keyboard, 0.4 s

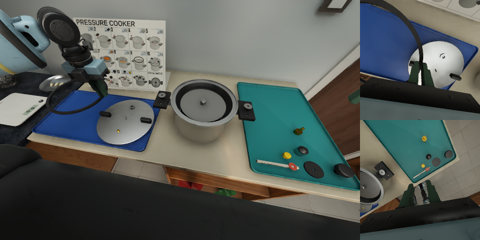R 350 153 159, 1 100 1, 86 0 -51, 32. L -300 311 364, -1 100 0, 100 1 -8, 8. Base. Camera 423, 0 80 60, 100 0 0

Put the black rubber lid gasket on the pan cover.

L> d89 r41 s39 e35 x8
